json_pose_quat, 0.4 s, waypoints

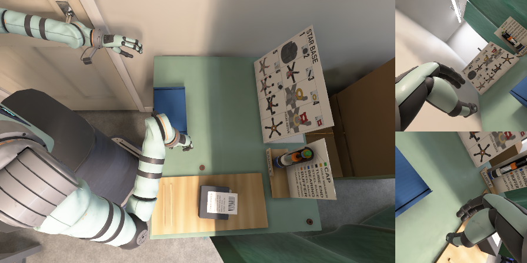R 255 -347 145, -28 10 -96, 57 -78 -25, 36, tips 13 15 104, 18 63 105, 4 64 106. L 458 -20 220, 34 -58 -74, -39 63 -67, 43, tips 12 -11 104, 18 -67 106, 4 -67 105. Base. Camera 130 -450 930, 26 9 -96, 53 -85 7
{"right": {"position": [0.255, -0.347, 0.145], "rotation": [0.094, -0.937, -0.316, 0.116], "gripper": 0.036, "thumb": [0.013, 0.015, 0.104], "index": [0.018, 0.063, 0.105], "middle": [0.004, 0.064, 0.106]}, "left": {"position": [0.458, -0.020, 0.220], "rotation": [0.094, -0.251, 0.899, -0.347], "gripper": 0.043, "thumb": [0.012, -0.011, 0.104], "index": [0.018, -0.067, 0.106], "middle": [0.004, -0.067, 0.105]}, "base": [0.000, 0.000, 0.000]}

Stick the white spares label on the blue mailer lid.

{"right": {"position": [0.234, -0.499, 0.144], "rotation": [0.201, -0.898, -0.321, 0.222], "thumb": [0.012, 0.015, 0.104], "index": [0.018, 0.064, 0.105]}, "left": {"thumb": [0.012, -0.011, 0.105], "index": [0.018, -0.067, 0.105]}}
